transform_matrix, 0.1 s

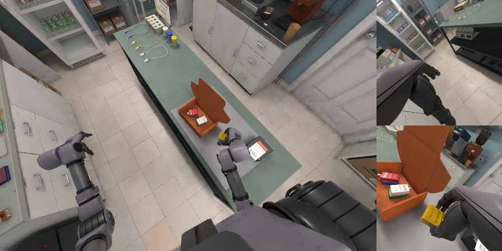R 306 -309 145, 14 10 -99, 64 -76 1, 39, tips 15 20 124, 23 74 125, 5 74 125, -12 42 56, -28 39 51. L 592 425 157, 0 0 -100, -100 0 0, 96, tips 15 12 123, 26 -105 124, 5 -106 125, -16 -106 122, -40 -102 103. Base. Camera 211 -23 869, 33 -15 -93, -41 -91 0
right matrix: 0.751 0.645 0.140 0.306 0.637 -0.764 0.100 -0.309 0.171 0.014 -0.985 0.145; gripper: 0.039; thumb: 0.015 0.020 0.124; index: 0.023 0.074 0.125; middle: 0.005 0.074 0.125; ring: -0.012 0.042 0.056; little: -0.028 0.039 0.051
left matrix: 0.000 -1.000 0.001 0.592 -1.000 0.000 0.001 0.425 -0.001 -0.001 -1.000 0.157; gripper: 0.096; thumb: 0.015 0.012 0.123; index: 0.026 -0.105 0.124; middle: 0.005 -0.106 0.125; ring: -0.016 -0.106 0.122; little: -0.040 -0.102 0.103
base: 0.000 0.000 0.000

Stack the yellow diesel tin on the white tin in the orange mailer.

right matrix: 0.546 0.830 0.111 0.361 0.827 -0.555 0.089 -0.285 0.135 0.044 -0.990 0.145; gripper: 0.025; thumb: 0.016 0.038 0.120; index: 0.022 0.064 0.123; middle: 0.005 0.064 0.122; ring: -0.011 0.041 0.057; little: -0.027 0.040 0.051
left matrix: 0.000 -1.000 0.000 0.592 -1.000 0.000 0.000 0.425 0.000 0.000 -1.000 0.157
